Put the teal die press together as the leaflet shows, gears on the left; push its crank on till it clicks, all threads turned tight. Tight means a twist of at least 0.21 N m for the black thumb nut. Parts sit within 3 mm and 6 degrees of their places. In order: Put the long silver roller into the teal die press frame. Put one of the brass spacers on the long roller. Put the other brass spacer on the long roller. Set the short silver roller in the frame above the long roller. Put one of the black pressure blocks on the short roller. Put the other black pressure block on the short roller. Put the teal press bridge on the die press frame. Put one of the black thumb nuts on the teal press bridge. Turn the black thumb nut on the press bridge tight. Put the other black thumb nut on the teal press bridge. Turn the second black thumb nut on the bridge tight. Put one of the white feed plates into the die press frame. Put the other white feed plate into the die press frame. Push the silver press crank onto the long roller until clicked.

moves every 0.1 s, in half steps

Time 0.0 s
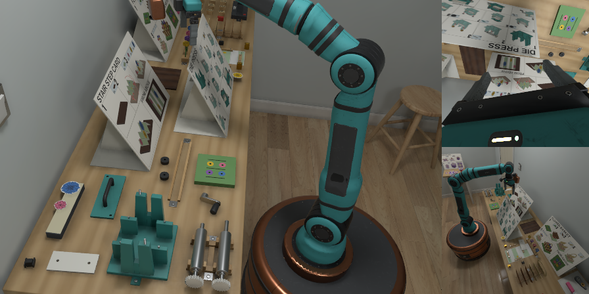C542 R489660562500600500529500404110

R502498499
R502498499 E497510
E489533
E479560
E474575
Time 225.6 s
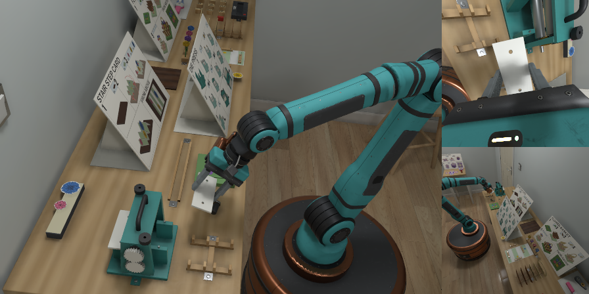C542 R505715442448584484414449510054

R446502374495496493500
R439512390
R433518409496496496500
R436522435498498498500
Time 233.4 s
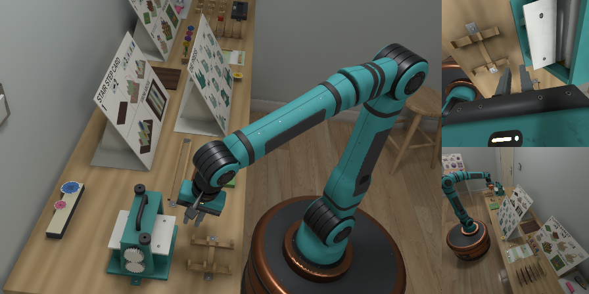C542 R499723427481598508403480515019

R533500556539516480509
R534500555539516479500
R534498555539516479507
R533496553539518478500
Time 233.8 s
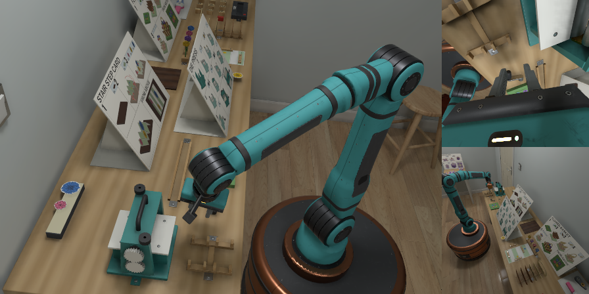C542 R504723436495595531403488520035

R533496552538518478504
R534496552538518477500
R536498553537518476500
R533506553537516475500
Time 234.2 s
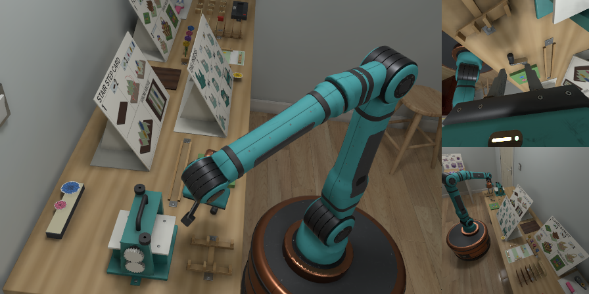C542 R510723444510586550404495529039

R532518551533514478500
R526532542522510484500
R519540531514506491500
R511530519
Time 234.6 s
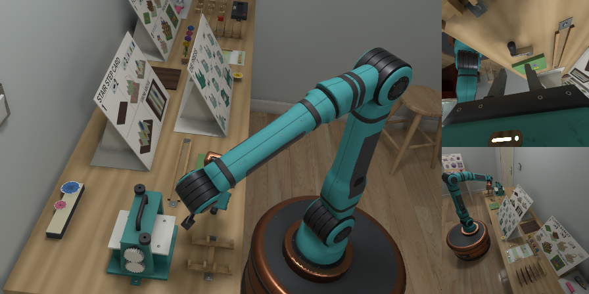C542 R514727452522576561406500535039

hold
hold
hold
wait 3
R503520509498500501500
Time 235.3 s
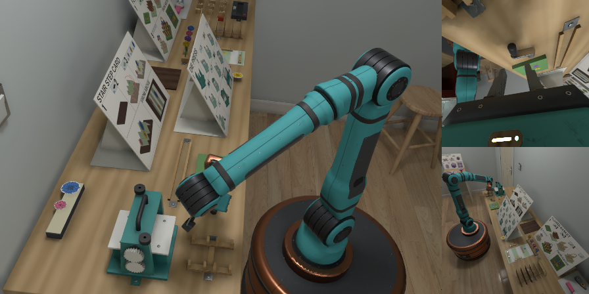C542 R515730453523575562406500535039

R506544515
R508558521
R508558521
R509550518
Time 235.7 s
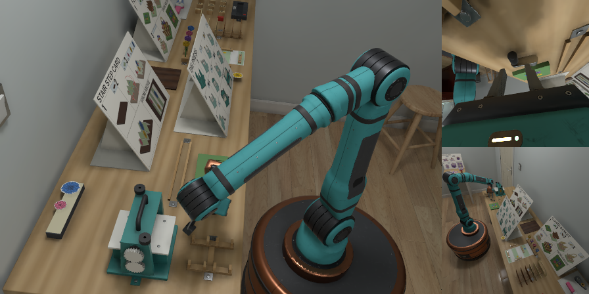C542 R516738456523575562406500535039

R507544514
R506528511
hold
hold
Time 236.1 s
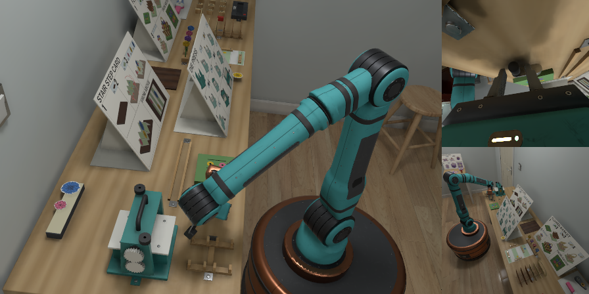C542 R516744457523576561406500535039

hold
R500498500498500501461
hold
hold
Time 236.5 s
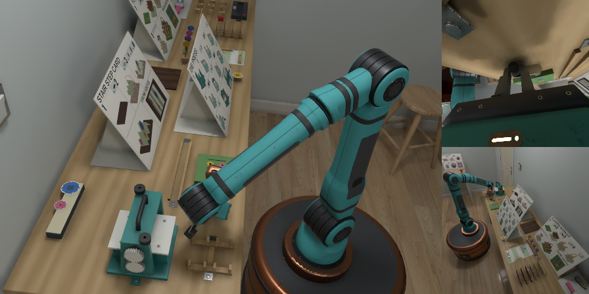C542 R516744457523576561406500535019

R503498501
hold
hold
R501472502
R499450503500498500500
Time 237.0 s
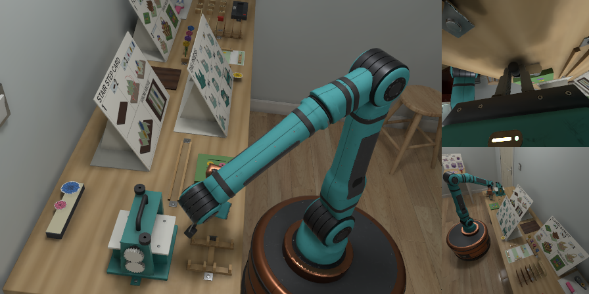C542 R516742457523576561406500535019

R494436507500488500500
R485442512501476502500
R479460518502464499500
R473476521500456500500
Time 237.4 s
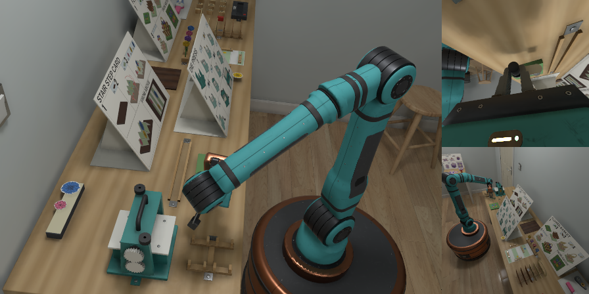C542 R514734459514576564402500521019

R470486520500452500500
R469490520500450502500
R470492519500450502500
R471492519500450502500
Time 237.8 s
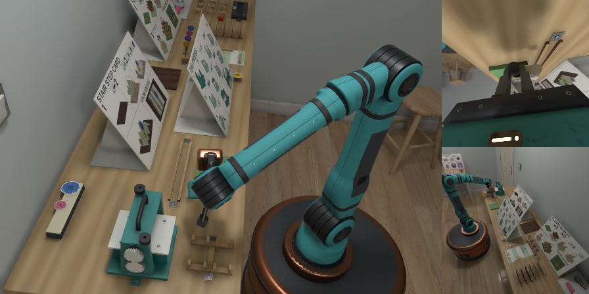C542 R508732463496576565400501493019

R471490519500450502500
R470490519500450502500
R470490517500450502500
R471490517499450502500
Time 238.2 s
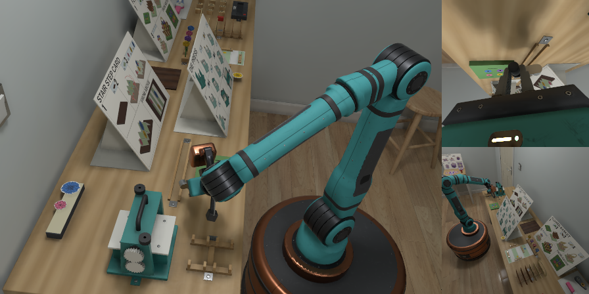C542 R503731466477576561407500464019

R471490516499450502500
R471492516499450502500
R472490515499452502500
R472490516500452500500
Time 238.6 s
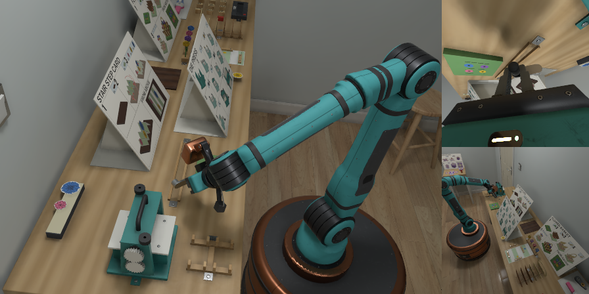C542 R498730468463576553419500442019

R472490515500450500500
R473490514499450502500
R475490512500450503500
R474490510500450503500
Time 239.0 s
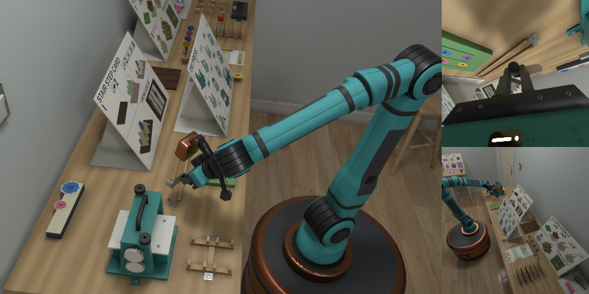C542 R493729470450577540438500421019

R475490510500450503500
R472492509498452501500
R473490506498452501500
R473490504500452500500
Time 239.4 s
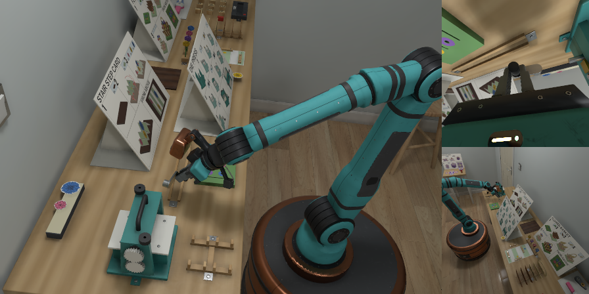C542 R488728472440577522467500406019

R472490500501450502500
R472490498501450502500
R472490496499450502500
R473488496498452502500
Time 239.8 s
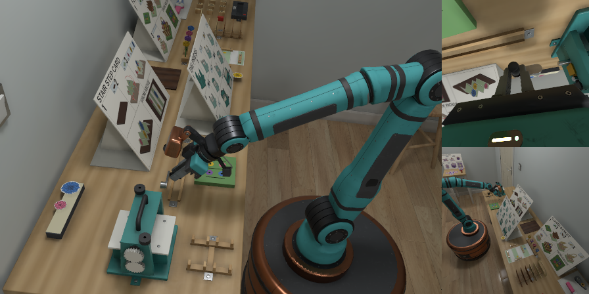C542 R483727471436577503495500400019

R473488494498452500500
R474488492500452500500
R475490488500450500500
R474490486500450502500
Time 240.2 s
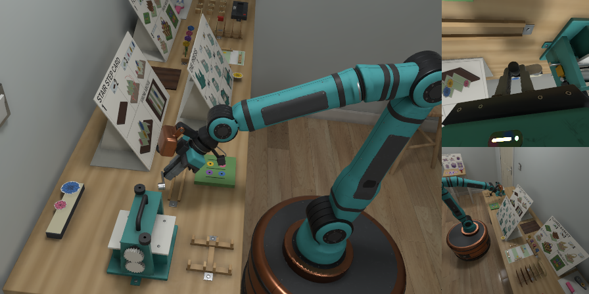C542 R479725470438577485524500403019

R474490487500450502500
R474490489499450502500
R476490489500450500500
R474490489500450500500
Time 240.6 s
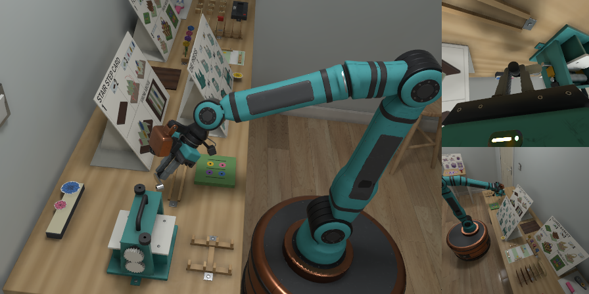C542 R474724468444577468551500414019

R477490488500452500500
R477490488500452500500
R478490489500452500500
R477492490500450500500
